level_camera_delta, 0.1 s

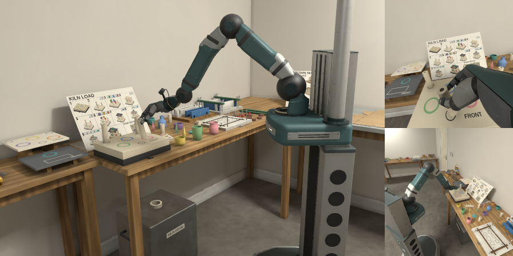R -246 356 1510, -70 63 -33, -43 0 90, 11, tips 15 29 125, 15 64 125, 6 45 63. Base. Camera 1326, -1 25 97, 100 3 0

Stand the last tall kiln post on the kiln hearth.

R502503501501500503489t501510498i501492498m500500500 B500500500
